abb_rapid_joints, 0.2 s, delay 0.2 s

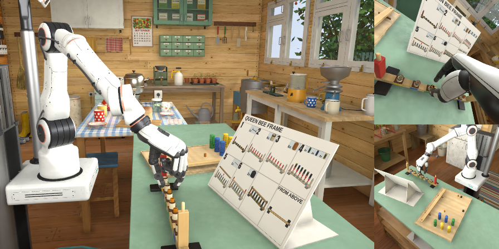R joints 51 4 118 31 41 -79, 471 -347 94, 0 0 -100, 98 -21 0, 11, tips 21 44 177, 22 90 178, 9 63 97, -14 58 88, -30 55 79. Torso joints 397. Base. Camera 386 -1229 486, 15 96 -23, 99 -15 1
MoveAbsJ [51.0,3.7,117.8,30.7,40.9,-79.3], vmax, fine, tool0;
g_MoveTo 11.2;
Set_thumb [21.1,43.9,177.0];
Set_index [22.1,89.5,178.1];
Set_middle [9.4,63.2,96.7];
Set_ring [-14.0,57.5,88.3];
Set_little [-30.4,55.3,79.3];
Set_torso [397.3];
Set_base [0.0,0.0,0.0];

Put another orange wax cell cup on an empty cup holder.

MoveAbsJ [41.0,-2.7,120.8,21.9,36.8,-58.9], vmax, fine, tool0;
g_MoveTo 11.5;
Set_thumb [21.3,43.0,177.0];
Set_index [21.7,90.0,178.0];
Set_middle [8.8,63.1,101.4];
Set_ring [-14.0,56.9,93.2];
Set_little [-29.4,54.2,82.7];
Set_base [0.1,0.2,0.0];
